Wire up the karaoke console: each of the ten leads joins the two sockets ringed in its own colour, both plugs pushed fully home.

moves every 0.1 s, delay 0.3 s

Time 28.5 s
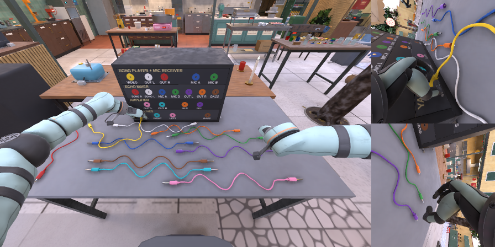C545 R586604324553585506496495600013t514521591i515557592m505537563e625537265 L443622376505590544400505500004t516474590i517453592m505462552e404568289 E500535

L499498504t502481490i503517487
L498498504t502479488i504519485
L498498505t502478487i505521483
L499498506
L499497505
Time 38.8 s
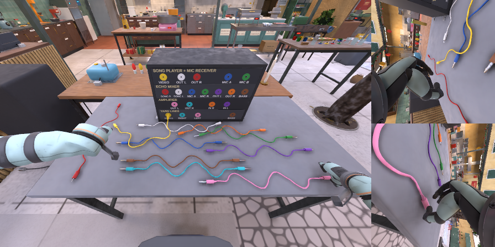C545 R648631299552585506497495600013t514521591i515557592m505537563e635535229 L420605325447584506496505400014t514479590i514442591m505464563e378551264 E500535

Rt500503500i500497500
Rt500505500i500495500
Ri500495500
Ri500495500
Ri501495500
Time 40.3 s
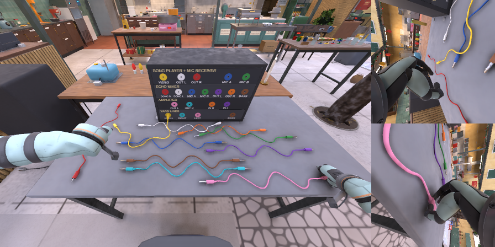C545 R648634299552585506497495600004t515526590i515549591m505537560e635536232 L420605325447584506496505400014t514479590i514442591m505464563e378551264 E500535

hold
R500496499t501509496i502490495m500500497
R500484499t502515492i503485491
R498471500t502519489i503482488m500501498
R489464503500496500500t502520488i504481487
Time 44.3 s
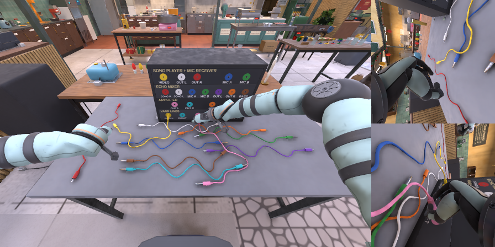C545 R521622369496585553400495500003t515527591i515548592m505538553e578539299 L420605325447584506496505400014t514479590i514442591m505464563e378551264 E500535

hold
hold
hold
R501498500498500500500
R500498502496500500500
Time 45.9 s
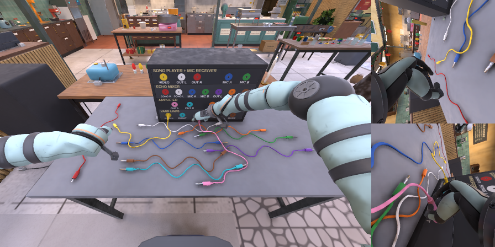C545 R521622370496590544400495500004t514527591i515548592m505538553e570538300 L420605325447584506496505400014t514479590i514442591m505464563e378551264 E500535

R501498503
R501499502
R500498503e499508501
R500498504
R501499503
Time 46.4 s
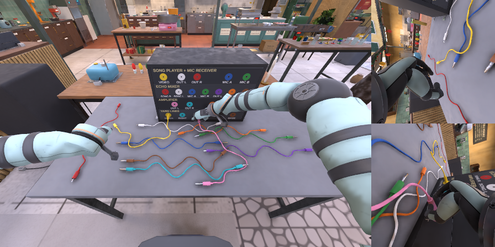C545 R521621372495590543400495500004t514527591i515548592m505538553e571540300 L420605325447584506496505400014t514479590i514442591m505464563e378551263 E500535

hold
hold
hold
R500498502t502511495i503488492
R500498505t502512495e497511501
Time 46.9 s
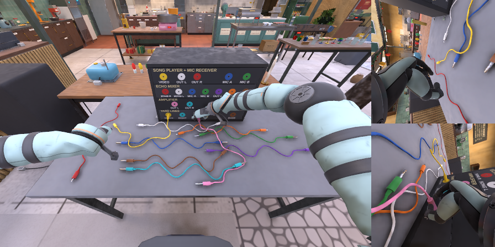C545 R521621374496590544400495500004t514527591i515548592m505538553e570542301 L420605325447584506496505400014t514479590i514442591m505464563e378551263 E500535

R501497506t502513494i503487491
R502497507t501516492i503485489
R502499506t501518490i504483487
R502499504t502520488i505481485
R502498505t502522486i504480483
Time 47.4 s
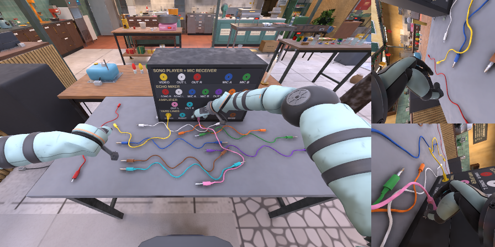C545 R521621376495590543400495500004t515527591i515548592m505538553e570544301 L420605325447584507496505400014t514479590i514442591m505464563e378551264 E500535

R502498506t502524484i505478481
R503498507t502524485e498511501
R503498508
R503498507
R503497505
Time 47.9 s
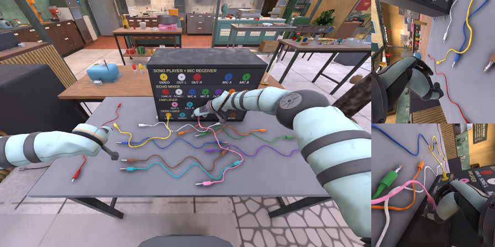C545 R521622378495590543400495500004t516527590i516548592m505538553e568547302 L420605325447584507496505400014t514479590i514442591m505464563e378551265 E500535

R503498505
R503498506
R504497507
R504497508
hold
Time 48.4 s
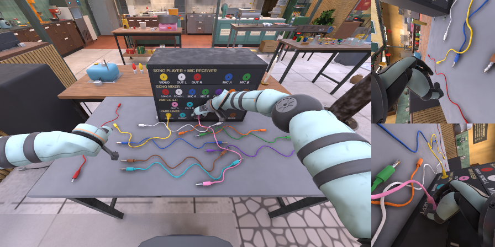C545 R521622380495590543400495500004t516527591i516548592m505538553e567550302 L420605325447585507496505400014t514479590i514442591m505464563e378551264 E500535

hold
R504498506
hold
Rt500519489i503482488
R503498502t500507497i501493497
R503498499t500499500i500501500
R503498498t500498500
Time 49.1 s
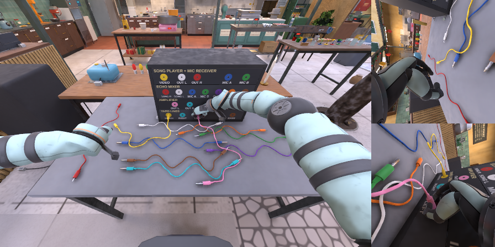C545 R521622382495590543400495500003t518527590i516548592m505538553e566552303 L420605326447584507496505400014t514479590i514442591m505464563e379551265 E500535

Rt500497500i500502500
R501498498i500502500
Rt499494500i499507499m500499501
Rt497495500i498509499m500499505
Rt497497500i498507499m500498506
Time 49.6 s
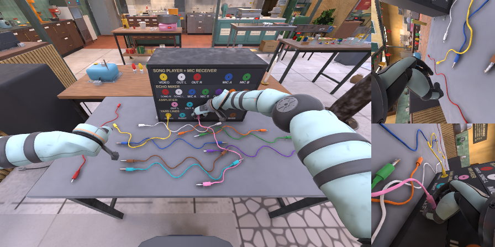C545 R521621380495590544400495500006t518525590i516550592m505538553e567549302 L420605325447585506496505400014t514479590i514442591m505464563e378551264 E500535

R501498498t497500500i499502500m500499506
R501498497m500500505
hold
hold
Rm500500501
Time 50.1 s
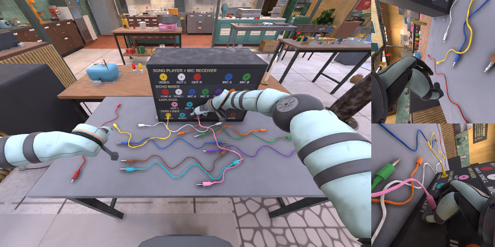C545 R521621380496590544400495500014t515521590i514559591m505536558e567549302 L420605325447584506496505400014t514479590i514442591m505464563e378551264 E500535

hold
R501492495
R502482490
R502477481501503500500
R501479471503508500500
R501483463505512500500
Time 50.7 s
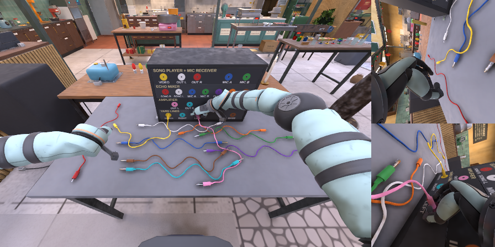C545 R521620379496590544400495500013t515521590i514558591m505537562e568547301 L420605325447584506496505400014t514479590i514442591m505464563e378551263 E500535

R503488459505514500500
R507491461504516499500
R513492467503517499500
R519492473502517499500e512483489
R524491479501517500500e508484490
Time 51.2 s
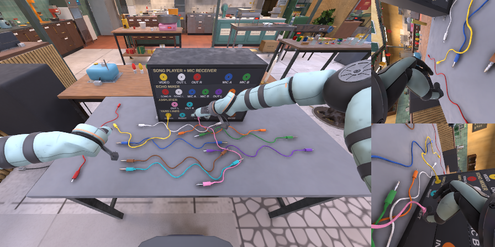C545 R522611364504587550402494517013t515521590i514558591m505537562e582528296 L420605325447584506496505400014t514479590i514442591m505464563e378551264 E500535

R527491483500518500500e509486490
R527491484500518500500e514492490
R528492483500518499500e519499490
R528492484499518499500e520502490
R528492484499518500500e521503489
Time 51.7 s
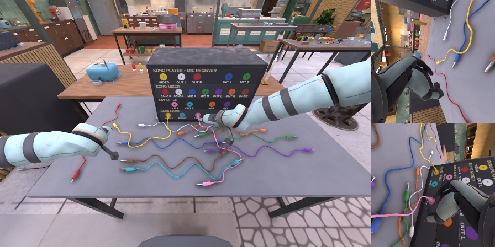C545 R533607351521585549413494548013t515521590i514558591m505537562e590519289 L420605325447584506496505400014t514479590i514442591m505464563e378551264 E500535

R529493484500518500500e518505490
R530495484500518499500e516502490
R530496484500518499500
R531497484500518500500e516506490
R532499485500518500500e516507490
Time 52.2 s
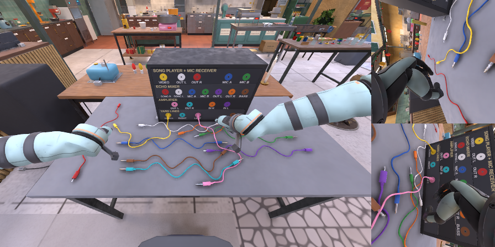C545 R549603341536585538434494575013t515521590i514558591m505537562e602519282 L420605325447584506496505400014t514479590i514442591m505464563e378551264 E500535

R534501485500518499500
R534502485500518499500
R534503485500518500500
R535503485500518500500e514510489
R531502486500516500500e514510489
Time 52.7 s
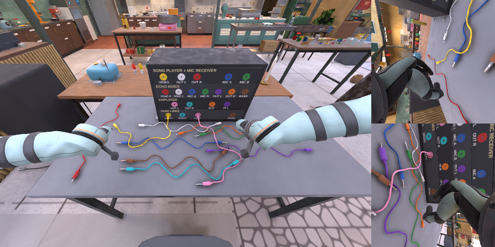C545 R567603333547585524463495593013t515521590i514558591m505537562e610521276 L420605325447584506496505400014t514479590i514442591m505464563e378551264 E500535

R525501489500513499500
R517500493500509499500
hold
R501499499
R500499499
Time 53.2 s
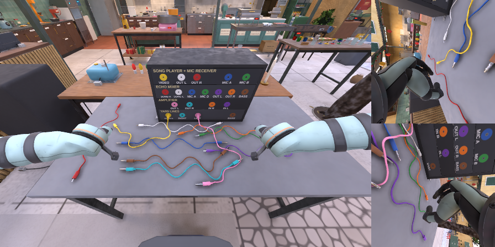C545 R584605325552585508493494600013t515521590i514558591m505537562e618525269 L420605325447584506496505400014t514479590i514442591m505464563e378551264 E500535

hold
hold
hold
R499499500
hold
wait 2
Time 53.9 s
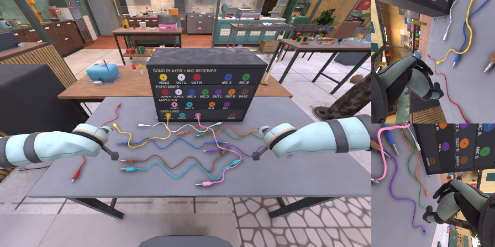C545 R586605324553585507496495600013t515521590i514558591m505537562e618525269 L420605325447584506496505400014t514479590i514442591m505464563e378551264 E500535

Re502505500
Re507515498
Re512521495
Re510523496
Re510524496
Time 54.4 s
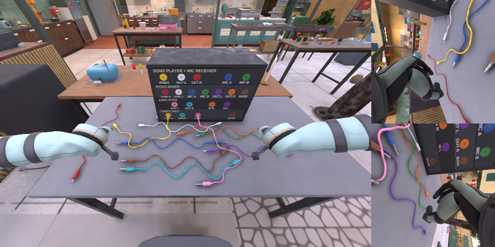C545 R586605324553585507496495600013t515521590i514558591m505537562e619526269 L420605325447584506496505400014t514479590i514442591m505464563e378551264 E500535

Re509521496
Re507522496 Le500501501
Re505521497
hold
hold
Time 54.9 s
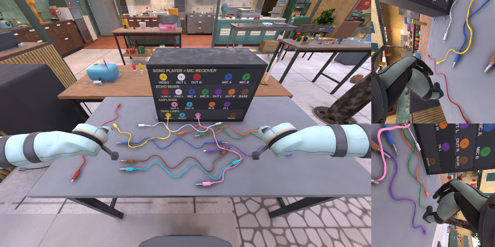C545 R586605324553585506496495600013t515521590i514558591m505537562e624537266 L420605325447584506496505400014t514479590i514442591m505464563e378551264 E500535

hold
hold
R494499500500495500500
R487500500500490500500
R481500500500486500500
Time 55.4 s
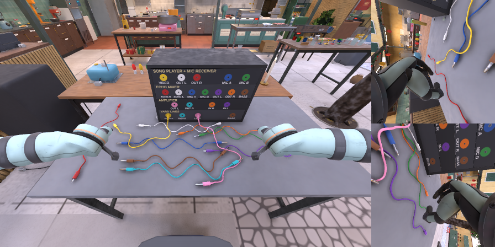C545 R586605325553585506496495600013t515521590i514558591m505537562e626543265 L420606325447584506496505400014t514479590i514442591m505464563e378551264 E500535

R477500501500483500500
R476501501500482501500
R477501501501482501500
R477501501501482500500
R476501501500482500500
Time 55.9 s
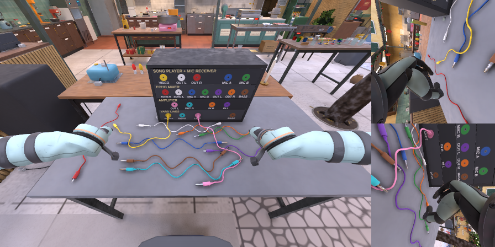C545 R577606326550585518473495596013t515521590i514558591m505537562e626544266 L420605325447584506496505400014t514479590i514442591m505464563e378551264 E500535

R475504501500482501500
R473509502500484501500
R470521502500488500500
R469532503500493500500e482525526
R474531503
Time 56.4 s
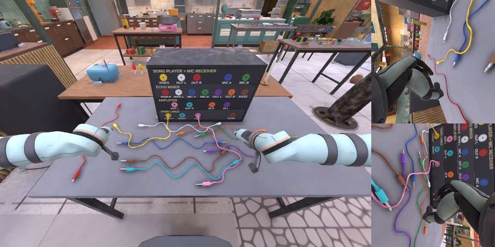C545 R563609328541585534443494582013t515521590i514558591m505537562e625546268 L420605325447584506496505400014t514479590i514442591m505464563e378551264 E500535

R482523501
R490512499
hold
hold
hold
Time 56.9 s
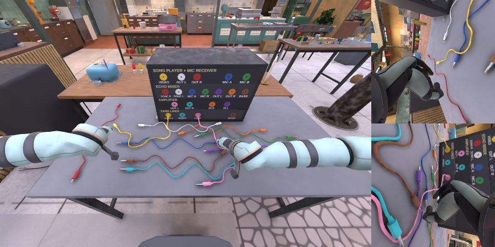C545 R550623329538585537436495576013t515521590i514558591m505537562e616558278 L420605325447584506496505400014t514479590i514442591m505464563e378551264 E500535

R500510499t500502500i500498500
R499521499500499500500
R500523499
R500519499i500498499
R500510498t500504499i501495498m500500498
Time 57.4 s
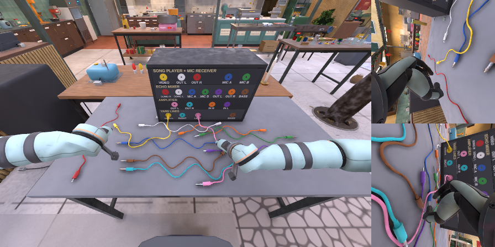C545 R549627329537585538435495576012t515522590i514557592m505537562e615560279 L420605325447584506496505400014t514479590i514442591m505464563e378551264 E500535

R500502498t500499500i500499500m500500501
Rt500502499i500497499m500500499
Rt500500501i500499501m500500501
Rt500503501i500496501m500500501
Rt500503501
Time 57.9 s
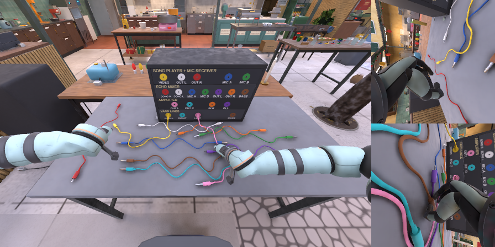C545 R549634329537585538435495576008t515524590i515554591m505537561e614566279 L420605325447584506496505400014t514479590i514442591m505464563e378551264 E500535

Rt500504500i500496501
Ri501495500
Rt500498500i501495500
Rt500500499i500497499
Rt501505498i501494497m500500498
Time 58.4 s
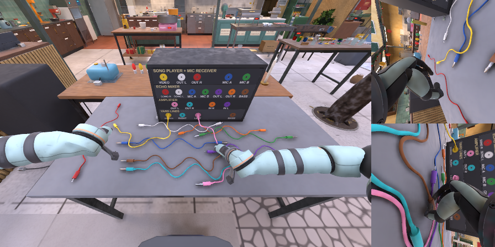C545 R549633329537585538435495576004t515527591i515551592m505536562e614566279 L420605325447584506496505400014t514479590i514442591m505464563e378551264 E500535

Rt501509496i502492495m500500497
hold
Rm500500497
Rm500500497
hold
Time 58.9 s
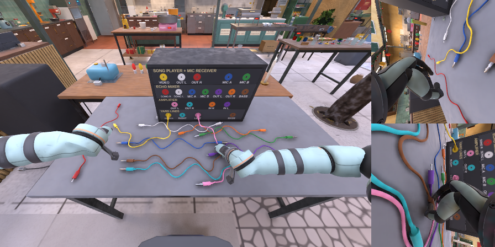C545 R549633329537585538435495576003t515527590i516549591m505537560e614566279 L420605325447584506496505400014t514479590i514442591m505464563e378551264 E500535

Rm500500497
hold
R499500497t501510495i501490495m500500497
R492498491t502516491i502485491e495501505
R485495485t502519488i503482488m500501498
R486484487
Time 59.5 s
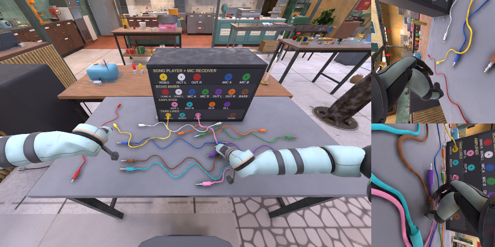C545 R549633329537585538435494576003t515527590i516549591m505537556e614566279 L420605325447584506496505400014t514479590i514442591m505464563e378551264 E500535

R491472492500499500500t503520488i504481487
R500466501500496500500
R510468509500491500500
R517480517500486500500
R521493522500483500500
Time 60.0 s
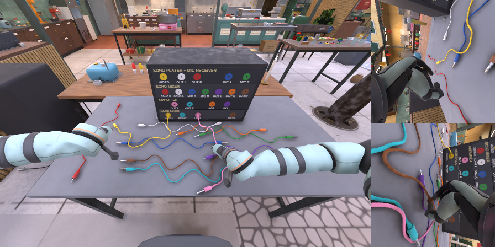C545 R543625324536585538434495575003t515527591i515549592m505538553e613564281 L420605325447584506496505400014t514479590i514442591m505464563e378551264 E500535

R524498525500481500500
R524498525500481500500e509479488
R522499524500481501500
R521499523499481501500
R521499523499480501500
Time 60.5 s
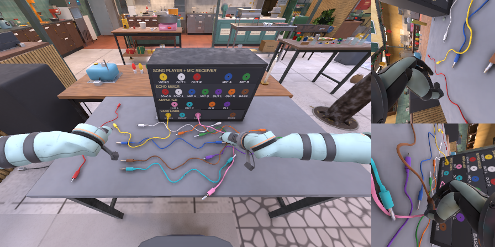C545 R553619336524585547415495552004t515527591i515549592m505538553e621551273 L420605325447584506496505400014t514479590i514442591m505464563e378551264 E500535

R521498525501481501500
R523495527502482500500e460463529
R523496526501482499500e466484527
R517501526499486499500e476508522
R511505529499492500500e482521520
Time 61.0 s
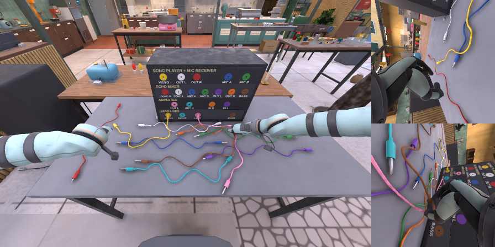C545 R565619351505584553402494519004t515527591i515549592m505538553e615534277 L420605325447584506496505400014t514479590i514442591m505464563e378551264 E500535

R506507528500497500500e485526518
R501507524e488525514
R499502513
Rt502522487i504481487m500500499
R500497499
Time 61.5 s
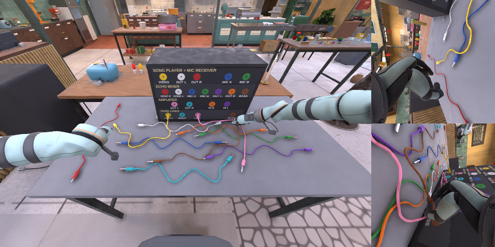C545 R571621366495585553400494500004t515527591i515549592m505538553e602537288 L420605325447584506496505400014t514479590i514442591m505464563e378551264 E500535

hold
R500499499500500500500
R500499499499500500500t502522486i504480486
R497496495496500500500
R494494491492499500500e494496503
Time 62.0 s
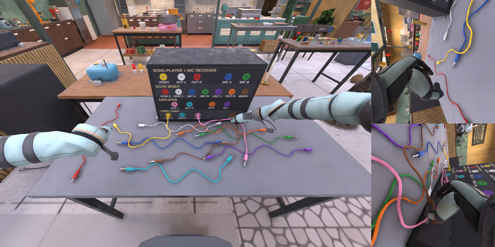C545 R571621368496585553400495501003t515528592i516549592m505538552e601540290 L420605325447584507496505400014t514479590i514442591m505464563e378551264 E500535

R492493488488499500500e492496504
R490492487486499500500e490496505
R489492487485499500500e489496504
R490492486485500500500e490497505
R490492486485500500500e490499506
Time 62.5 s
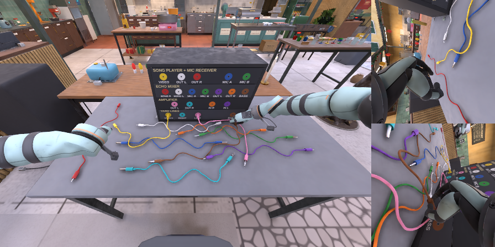C545 R568620364495591540400494500003t515528592i515549593m505538552e599537290 L420605325447584506496505400014t514479590i514442591m505464563e378551264 E500535

R490493485486499500500e491501506
R491493478488499500500e501498499
R494494469490499500500e512494492
R499497461496500500500e526492482
R503500459503500500500e536495475
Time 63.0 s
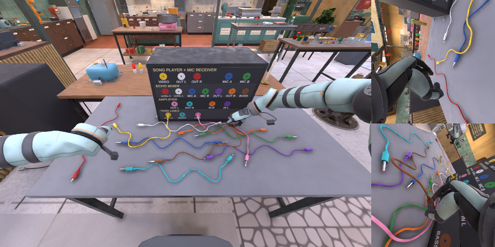C545 R563617356495599514400495501003t514528592i515549593m505538552e595534292 L420605325447584506496505400014t514479590i514442591m505464563e378551263 E500535

R507498479511500501500e531502477
R511501504515500501500e520512487
R513502519517500500500
R513503523518501500500
R512502525518501500500
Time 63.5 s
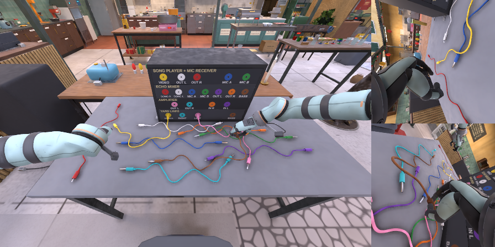C545 R564617342495598519400494501003t514528592i515549593m505538552e609531282 L420605325447584507496505400014t514479590i514442591m505464563e378551264 E500535

R512502525517501500500
R509503526513501500500
R505506527508501500500
R501507527
R499506524
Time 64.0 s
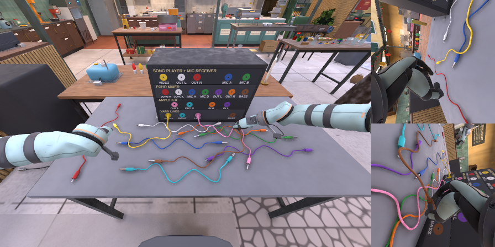C545 R571619357496587548400495500003t514528592i515549593m505538552e615540279 L420605325447584506496505400014t514479590i514442591m505464563e378551264 E500535

R499502514501500500500
hold
hold
R500498498
hold
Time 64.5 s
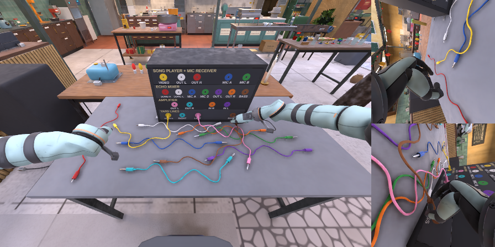C545 R571622368496585552400495500003t514528592i515549593m505538552e609549285 L420605325447584506496505400014t514479590i514442591m505464563e378551263 E500535

R499499500
R499498502
R499497504
R499496504
R500497503
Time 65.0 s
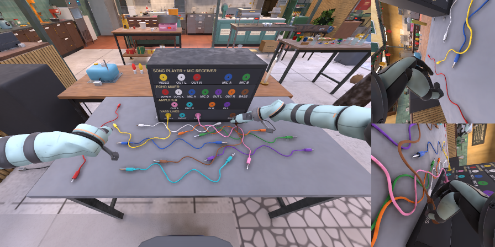C545 R571622369496585553400495500003t514528592i515549593m505538552e609549285 L420605325447584506496505400014t514479590i514442591m505464563e378551264 E500535

R500498503
R499498503
R500498504
R500498503
R500497503
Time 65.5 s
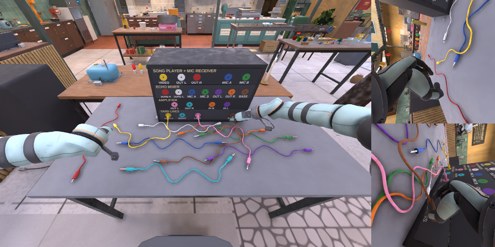C545 R571621371496585553400495500003t514528592i515549593m505538552e607550287 L420605325447584506496505400014t514479590i514442591m505464563e378551264 E500535

R500497502
hold
hold
R500498499
Rt504524484i505478483
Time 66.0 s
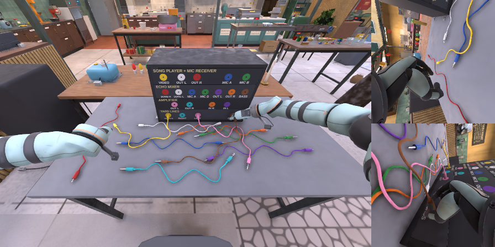C545 R571621374496585553400495500003t514528592i515549593m505538552e605551288 L420605325447584506496505400014t514479590i514442591m505464563e378551264 E500535

R500498502t504525482i505476481
R500498504t504526481
R501498506i506476480
R501498507
R501498506
R501498505
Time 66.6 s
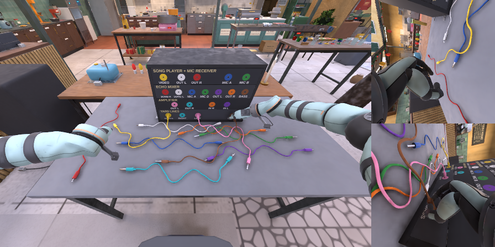C545 R571621375496585553400495500003t515528592i516549593m505538552e604551289 L420605325447584506496505400014t514479590i514442591m505464563e378551264 E500535

R501500505
R501500505
R502500505
R502500506
R502500506
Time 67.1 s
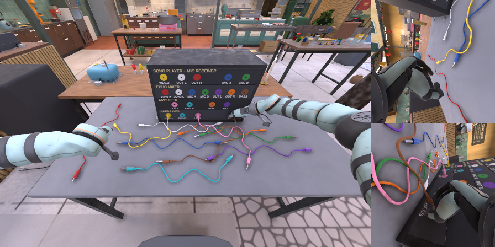C545 R571621378495585553400495500003t515527592i515549593m505538552e601553291 L420605325447584507496505400014t514479590i514442591m505464563e378551265 E500535

R502500506
R502500506
R502501506
R503502507
R503502507
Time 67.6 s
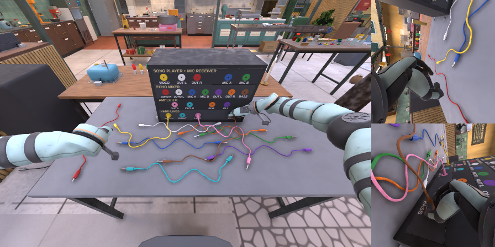C545 R571621380495585553400494500003t516528592i515549593m505538552e599555293 L420605325447584507496505400014t514479590i514442591m505464563e378551265 E500535

R503502507
hold
hold
R502503501t500516491i503485491
R502503497t500502499i500498499
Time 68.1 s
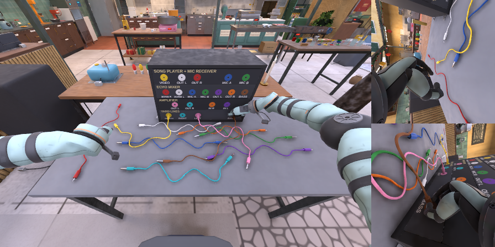C545 R572620382495585553400494500002t517528592i515548592m505538552e597556295 L420605326447585507496505400014t514479590i514442591m505464563e379551266 E500535

Rt500499500i500501500
Rt500498500i500502500
R501501497t501497500i500502500
Rt501496500i500502500
Rt499492500i499507499m500499503
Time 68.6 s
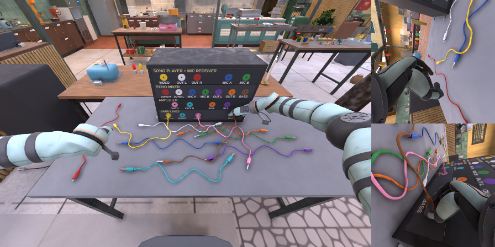C545 R572621380496585553400495501003t516528591i515550592m505538552e599555292 L420606325447584506496505400014t514479590i514442591m505464563e378551264 E500535

Rt498494500i499508499m500499506
Rt497497499i499506499m500499507
Ri500502500m500499506
R499498498i500499500m500500504
Rm500500503
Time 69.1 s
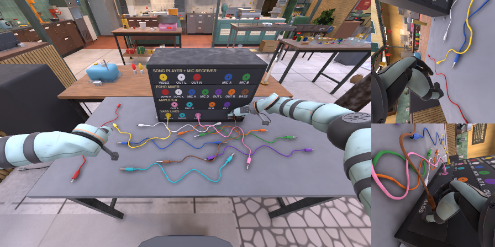C545 R572621380496585553400495500014t516520591i514558592m505536556e599555292 L420605325447584506496505400014t514479590i514442591m505464563e378551264 E500535

Rm500501502
hold
hold
R501488491
R501478483500501500500
R501478474500505500500
